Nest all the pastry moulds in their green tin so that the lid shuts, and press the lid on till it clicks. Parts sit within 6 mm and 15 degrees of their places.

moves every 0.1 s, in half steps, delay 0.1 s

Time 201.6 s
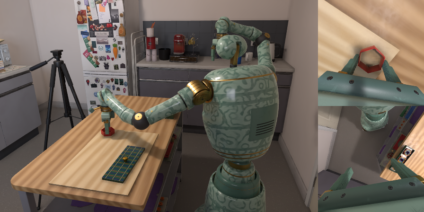C521 R595577655500600500411500453110e663548664 L421669581500600499489501599066e474630536

hold
L500502500500500500500
hold
hold
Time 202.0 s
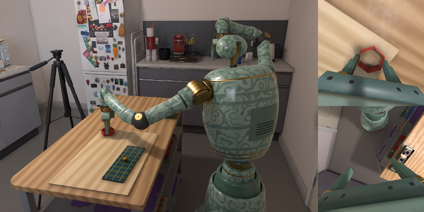C521 R595577655500600500411500453110e663548664 L421669581500600500489500599066e474630536

L500468500
L504438501
L519442517501498499500
L539468537501496499500
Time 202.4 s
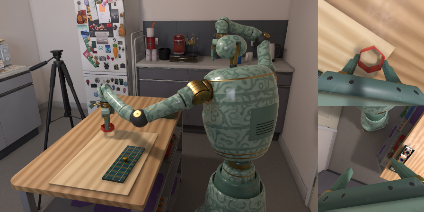C521 R595577655500600500411500453110e663548664 L421661582499600500489500599066e473626534

L556482558
L568488571501496499500e495498520
L572490578501496499500e496502531
L574494579501496499500e495502539
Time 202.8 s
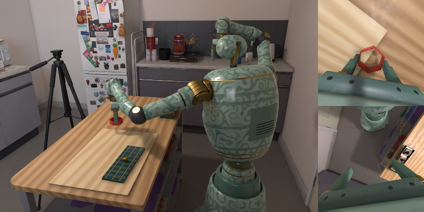C521 R595577655500600500411500453110e663548664 L434657595499600500486500599066e471623536

L575496581501496499500e494496540
L574498579501496499500e494492546
L574496579501496499500e497498554
L575496581501496499500
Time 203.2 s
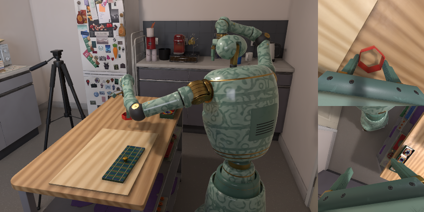C521 R595577655500600500411500453110e663548663 L450656613500600500483500599066e470622545

L575498581501496499500
L574498579501496499500
L572498578
L572498578503496500500
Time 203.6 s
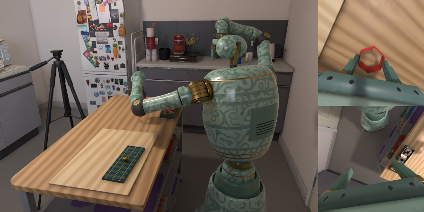C521 R595577655500600500411500453110e663548663 L466656631500600500480501598066e471622559

L573500581
L573500581500496500500
L574500579500496500500
L572500578503496500500
